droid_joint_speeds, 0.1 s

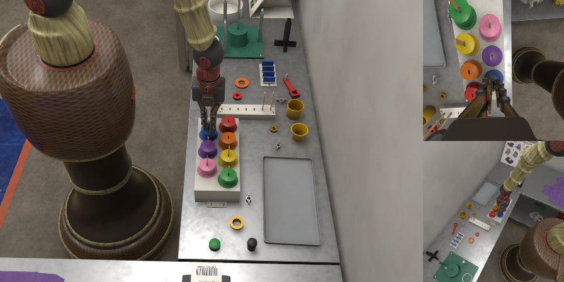R joints 17 16 45 102 -1 17 76, 451 -129 119, -1 0 -100, -100 4 1, 6. Torso joints 358. Camera 474 -974 1093, -1 62 -78, 100 1 0

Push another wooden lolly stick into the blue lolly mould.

[0.00, -0.01, 0.01, 0.01, 0.00, -0.01, -0.01, 0.90, 0.000]
